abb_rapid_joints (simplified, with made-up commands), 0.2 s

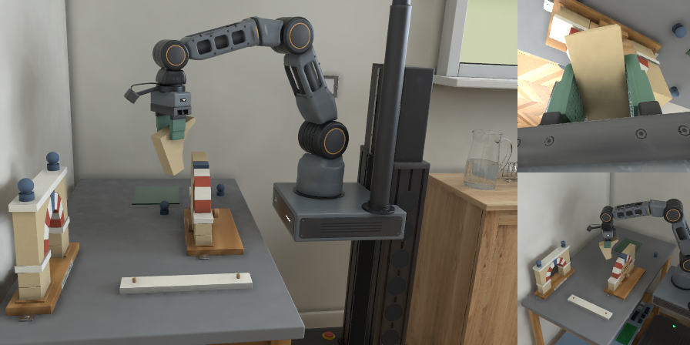R joints -20 19 87 0 74 -17, 502 157 287, 0 -1 -100, 60 -80 0, 40. Torso joints 466. Base. Camera 504 1375 510, -18 -95 -25, -98 17 5
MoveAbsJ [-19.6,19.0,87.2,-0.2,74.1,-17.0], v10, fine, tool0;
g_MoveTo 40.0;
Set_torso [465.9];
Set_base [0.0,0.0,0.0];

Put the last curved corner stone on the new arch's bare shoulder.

MoveAbsJ [-21.9,13.1,94.2,2.9,68.0,-29.2], v200, fine, tool0;
g_MoveTo 0.6;
